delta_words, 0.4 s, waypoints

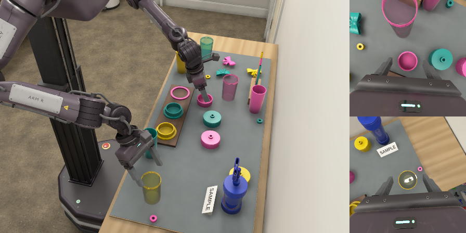R -70 872 632, 41 87 -28, -56 0 -83, 82. L 129 953 1094, 34 94 2, 7 0 -100, 84. Base. Camera 1823, 0 71 71, 100 -1 0

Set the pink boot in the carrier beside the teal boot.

R right 0 L right 2 down 34 away 1 tipaway 0 close 31 B500500500
